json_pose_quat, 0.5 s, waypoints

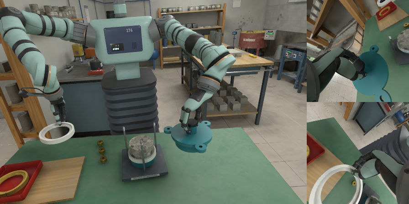R 426 -284 218, 33 -1 -95, -95 2 -33, 3, tips 12 31 104, 20 46 105, 5 48 105. L 649 168 265, 0 1 -100, -51 86 0, 25, tips 13 -19 105, 20 -57 105, 6 -56 105. Base. Camera 1110 0 574, -90 11 -42, 15 99 -7
{"right": {"position": [0.426, -0.284, 0.218], "rotation": [0.115, -0.691, 0.704, -0.118], "gripper": 0.003, "thumb": [0.012, 0.031, 0.104], "index": [0.020, 0.046, 0.105], "middle": [0.005, 0.048, 0.105]}, "left": {"position": [0.649, 0.168, 0.265], "rotation": [0.001, -0.264, 0.965, 0.002], "gripper": 0.025, "thumb": [0.013, -0.019, 0.105], "index": [0.020, -0.057, 0.105], "middle": [0.006, -0.056, 0.105]}, "base": [0.000, 0.000, 0.000]}

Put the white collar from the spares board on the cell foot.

{"right": {"position": [0.426, -0.284, 0.219], "rotation": [0.116, -0.691, 0.704, -0.119], "gripper": 0.000, "thumb": [0.015, 0.046, 0.099], "index": [0.019, 0.040, 0.102], "middle": [0.005, 0.040, 0.101]}, "left": {"position": [0.645, 0.132, 0.267], "gripper": 0.010, "thumb": [0.014, -0.037, 0.100], "index": [0.018, -0.046, 0.102], "middle": [0.005, -0.048, 0.102]}, "base": [0.003, 0.034, 0.001]}
